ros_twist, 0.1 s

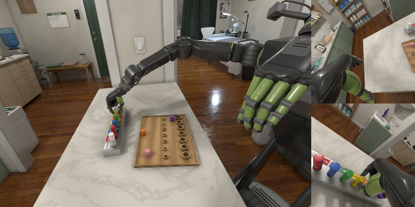R 665 -445 95, 4 -1 -100, 91 -42 4, 8, tips 15 31 124, 16 63 125, 6 45 64, -10 42 58, -21 41 52. L 448 128 335, 0 0 -100, -100 0 0, 96, tips 15 12 123, 21 -106 124, 4 -106 125, -13 -107 122, -28 -104 102. Base. Camera 746 290 511, -33 -81 -48, -91 41 -6

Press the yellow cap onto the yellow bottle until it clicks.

right_twist: {linear: {x: 0.000, y: 0.000, z: 0.000}, angular: {x: 0.00, y: 0.00, z: 0.00}}
right_gripper: {position: 0.000}
right_thumb: {thumb_x: 0.000, thumb_y: -0.030, thumb_z: 0.000}
right_index: {index_x: -0.009, index_y: 0.037, index_z: 0.007}
right_middle: {middle_x: 0.000, middle_y: 0.000, middle_z: 0.000}
right_ring: {ring_x: 0.000, ring_y: 0.000, ring_z: 0.000}
right_little: {little_x: 0.000, little_y: 0.000, little_z: 0.000}
left_twist: {linear: {x: 0.000, y: 0.000, z: 0.000}, angular: {x: 0.00, y: 0.00, z: 0.00}}
left_gripper: {position: 0.096}
left_thumb: {thumb_x: 0.000, thumb_y: 0.000, thumb_z: 0.000}
left_index: {index_x: 0.000, index_y: 0.000, index_z: 0.000}
left_middle: {middle_x: 0.000, middle_y: 0.000, middle_z: 0.000}
left_ring: {ring_x: 0.000, ring_y: 0.000, ring_z: 0.000}
left_little: {little_x: 0.000, little_y: 0.000, little_z: 0.000}
cmd_vel: {linear: {x: 0.000, y: 0.000}, angular: {z: 0.00}}
